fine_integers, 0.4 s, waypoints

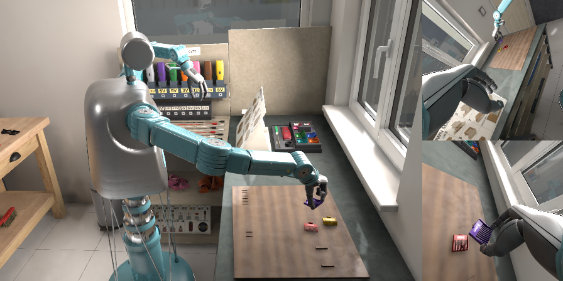R 585 -515 131, 8 -12 -99, 93 36 3, 27, tips 15 17 124, 15 75 125, 6 45 63. L 372 160 353, 0 0 -100, -58 82 0, 30, tips 15 -24 125, 21 -69 125, 4 -69 125. Base. Camera -78 -1343 878, 29 85 -44, 94 -34 -5
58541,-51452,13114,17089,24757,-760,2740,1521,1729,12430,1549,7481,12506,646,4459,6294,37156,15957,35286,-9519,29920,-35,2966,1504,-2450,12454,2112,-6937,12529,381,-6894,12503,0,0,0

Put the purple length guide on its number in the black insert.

58545,-51464,13102,17111,24752,-755,1200,1606,2491,12335,1621,6707,12395,648,4465,6291,37154,15957,35280,-9520,29921,-34,2989,1516,-2383,12462,2108,-6875,12529,383,-6900,12499,1205,904,303
